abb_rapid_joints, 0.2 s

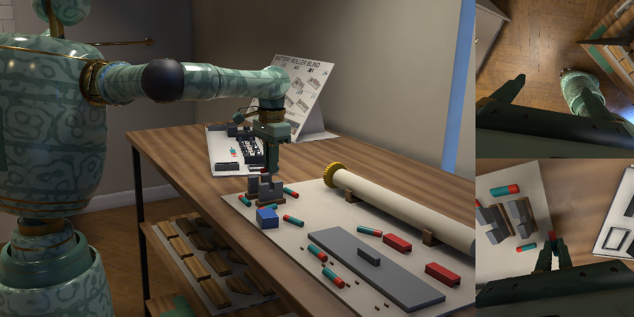R joints 85 117 -79 105 -113 99 165, 278 -620 61, 0 0 -100, 46 89 0, 13. L joints 112 90 -81 132 147 -128 89, 361 381 129, 0 0 -100, 0 -100 0, 110. Torso joints 205. Base. Camera -699 -1231 442, 77 56 -30, 59 -81 -1
T_ROB_R: MoveAbsJ [85.2,116.7,-78.5,104.6,-113.4,98.6,165.3], vmax, fine, tool0;
T_ROB_R: g_MoveTo 12.6;
T_ROB_L: MoveAbsJ [111.7,90.0,-80.6,132.4,147.0,-128.0,89.3], vmax, fine, tool0;
T_ROB_L: g_MoveTo 110.0;
Set_torso [205.1];
Set_base [0.0,0.0,0.0];

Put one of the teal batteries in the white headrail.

T_ROB_R: MoveAbsJ [82.3,110.8,-71.8,107.9,-115.5,102.6,163.8], vmax, fine, tool0;
T_ROB_R: g_MoveTo 0.1;
T_ROB_L: MoveAbsJ [111.7,90.0,-80.6,132.3,147.0,-128.0,89.2], vmax, fine, tool0;
